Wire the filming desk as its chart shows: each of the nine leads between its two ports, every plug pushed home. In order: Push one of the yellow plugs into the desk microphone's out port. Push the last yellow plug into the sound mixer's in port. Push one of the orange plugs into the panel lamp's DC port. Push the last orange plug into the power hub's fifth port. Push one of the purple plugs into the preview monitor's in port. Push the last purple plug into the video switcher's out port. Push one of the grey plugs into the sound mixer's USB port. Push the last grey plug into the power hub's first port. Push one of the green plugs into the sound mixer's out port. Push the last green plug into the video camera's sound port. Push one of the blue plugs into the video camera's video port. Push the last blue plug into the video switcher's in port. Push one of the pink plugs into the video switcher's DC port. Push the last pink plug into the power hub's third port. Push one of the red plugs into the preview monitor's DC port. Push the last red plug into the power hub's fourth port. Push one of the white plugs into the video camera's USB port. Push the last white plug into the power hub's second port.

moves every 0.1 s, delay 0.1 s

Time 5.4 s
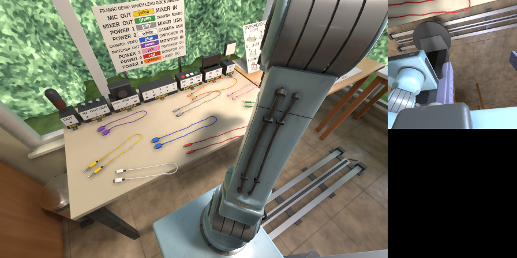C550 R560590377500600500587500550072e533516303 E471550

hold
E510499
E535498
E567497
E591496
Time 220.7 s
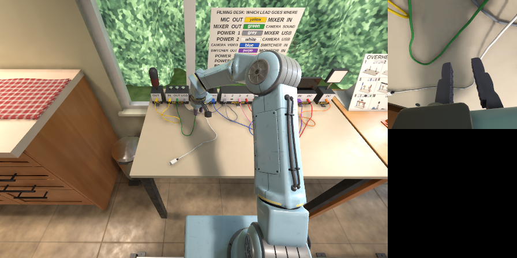C549 R500646401493599508570499571025e545553341 E500549

R480504448498459499500
R480503448501460504500
R481503450501462509500e519492493
R481504452500462511500e525500499
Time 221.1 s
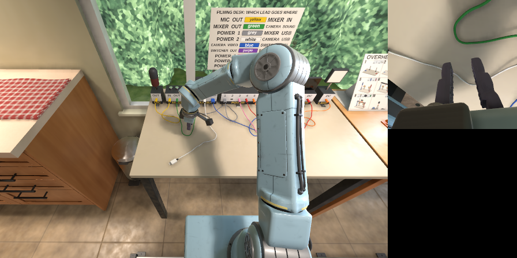C549 R491647378490600502517500599025e546548337 E500549

R483504455499464513500
R482504455497466513500
R483508457496473510500
R484513460496481508500
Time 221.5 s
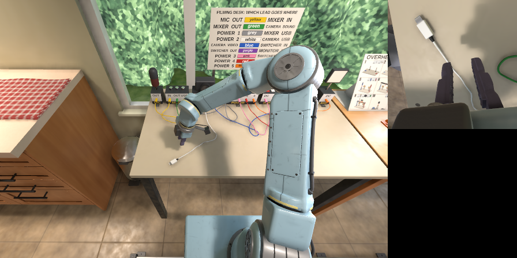C549 R484649358475596490464500593025e556549338 E500549

R488513470497489505500
R493511482
R496507492
hold
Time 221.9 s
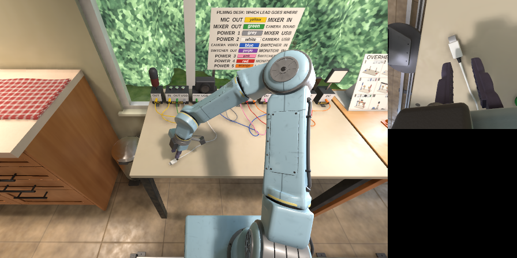C549 R479654347471594484451500587025e556553341 E500549

R500500500
hold
R500501500500499500500
R499507497500493500500
R498513495500489500500
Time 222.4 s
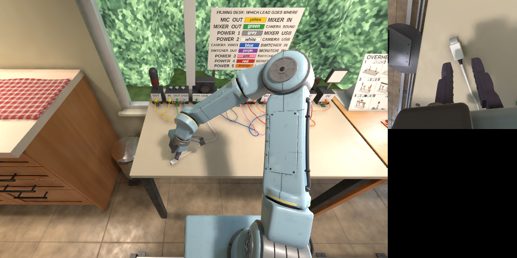C549 R479654346471594483451500587025e555554341 E500549

R498516496500491500500
R500517499
R500515501501499500500
R499510501500499500475
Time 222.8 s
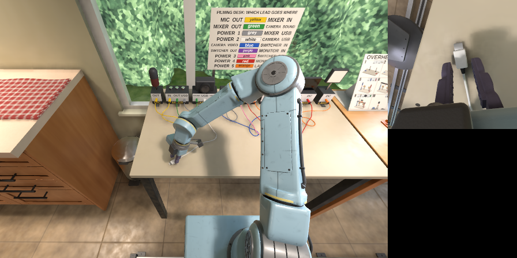C549 R479661345473594480441500581025e553559345 E500549

R499505501500500500500
hold
hold
hold
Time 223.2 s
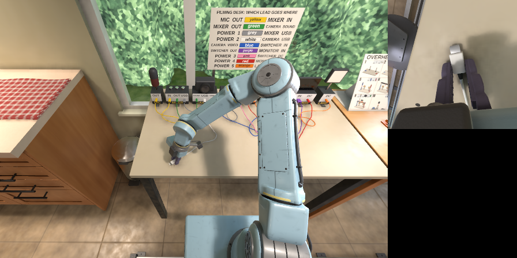C549 R478664345473594480441500580017e552561346 E500549

hold
R500498500
R500491500
R501483501
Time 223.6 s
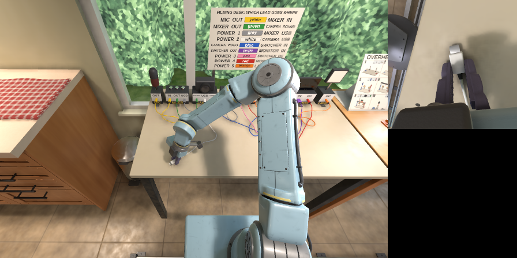C549 R478663345473594480441500580016e552560346 E500549

R506472506501505498500
R513466514502512496500
R524470526504521493500e510471476
R533479537504529490500
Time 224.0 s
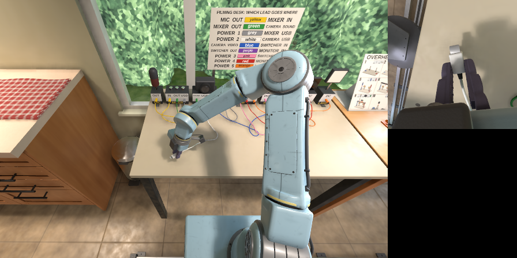C549 R481652348475595484448500585016e556552340 E500549

R537489541503532488500
R538494541503532488500
R539498542502533489500
R540500543500535490500
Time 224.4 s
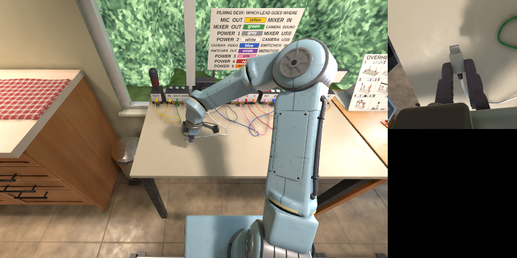C549 R497646365487599498492501600016e556543332 E500549

R541502544499535492500
R540502544499535495500
R540502544500535500500
R540502544503535503500
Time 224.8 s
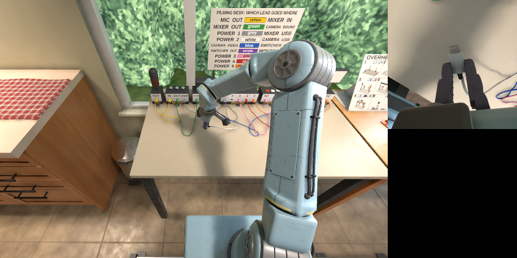C549 R512646382498600501537500593016e555545334 E500549

R540502543506534505500
R539502543508534506500e518512506
R539504543510534506500e516512506
R539505542512533505500
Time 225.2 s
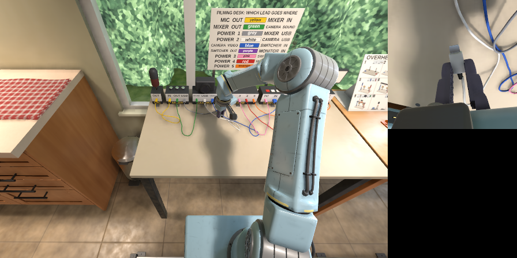C549 R531647404494599510583500555016e562550337 E500549

R536508541512532503500
R533512542511529502500
R523514540508520501500
R513513537505511500500
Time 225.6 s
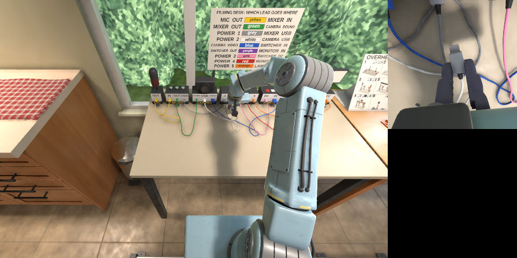C549 R548651423497596529600500510016e564556342 E500549

R504510528503505499500
R500507519
R499503509
R499502503500499500500
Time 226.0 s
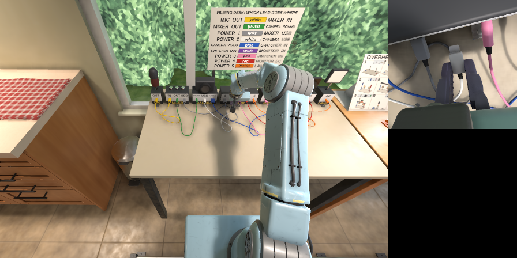C549 R551655434501594533600500499016e562566348 E500549

hold
hold
hold
R500500502500500501500
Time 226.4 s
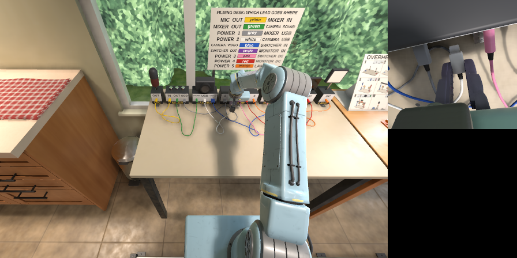C549 R551656436501594533600499500016e562567349 E500549

R500501504
R499501505500499501500
R499500505
R500500505
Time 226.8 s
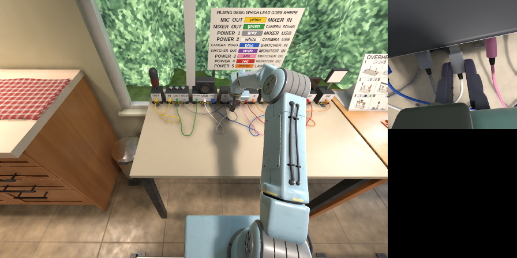C549 R551656438499594533600501500016e562568349 E500549

R500500505
R500500506
R500500506
R500500507
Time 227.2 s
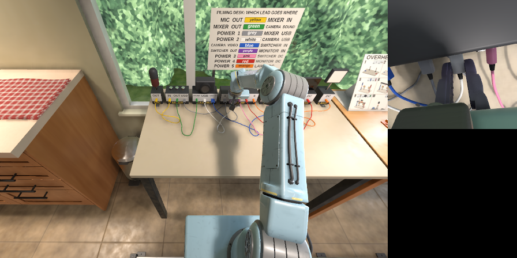C549 R551656440499594533600501500016e562570351 E500549

R500500508
R500500509
R500500509
R500500507
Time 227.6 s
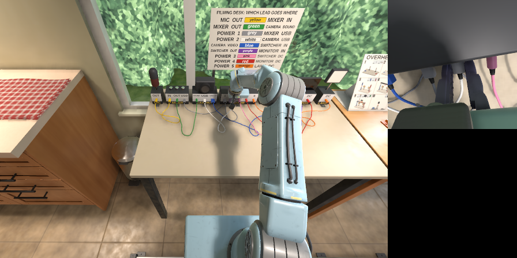C549 R551656442499595532600501500016e562572352 E500549

hold
hold
R500501504
R500501501502500500510
R500500501501500500509
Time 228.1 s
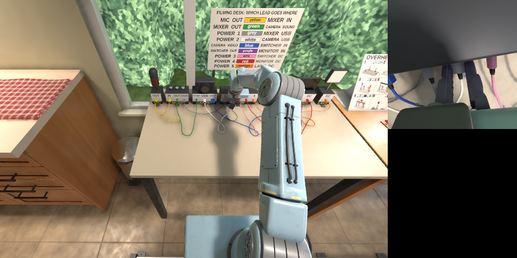C549 R551656442499595532600501500016e561572352 E500549

hold
R500500500
R500499499
R499492496
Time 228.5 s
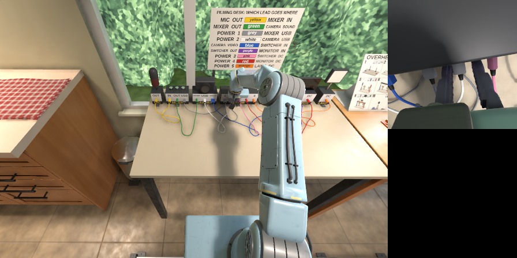C549 R551656442499594533600501500025e561572352 E500549

R499483490
R499474478
R499469466497500500507
R499464457490500500500
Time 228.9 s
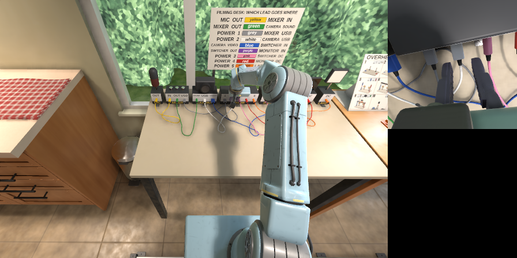C549 R551649436499594533600501500025e562564347 E500549

R500461455483500500513e505470476
R500463458481500500500
R500467463483499501500
R499475473487499501500
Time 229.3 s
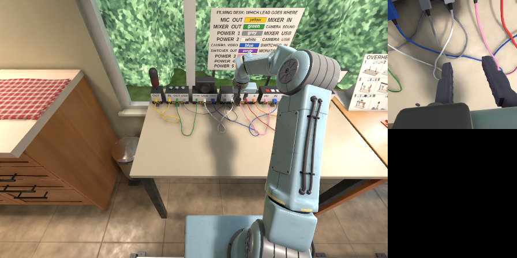C549 R551633418500599514600500499038e563550337 E500549

R500485483491500500500
R499493492495500500500
R499498497498500500503
R500500500
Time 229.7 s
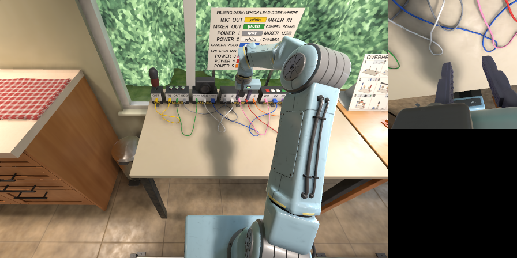C549 R551625410499600501600501500038e562546333 E500549

hold
hold
hold
hold
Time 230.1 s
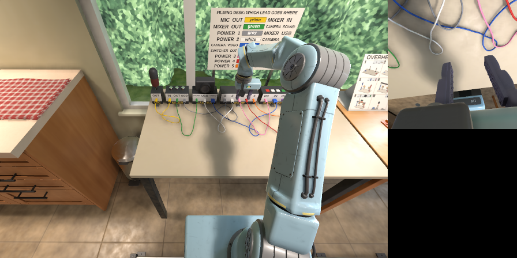C549 R551625409499600500600501500041e562546333 E500549

hold
hold
hold
hold
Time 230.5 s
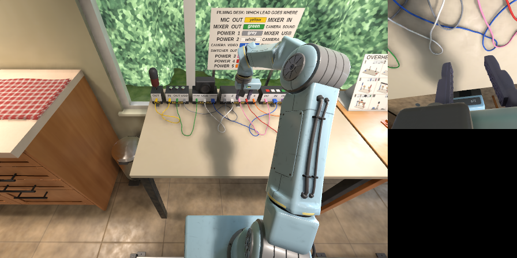C549 R550625409499600500600501500041e562546333 E500549

hold
hold
hold
hold
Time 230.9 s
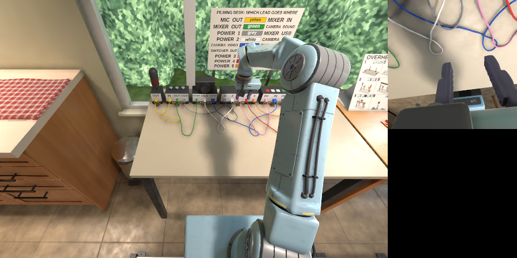C549 R550625409499600500600501500041e562546333 E500549

done
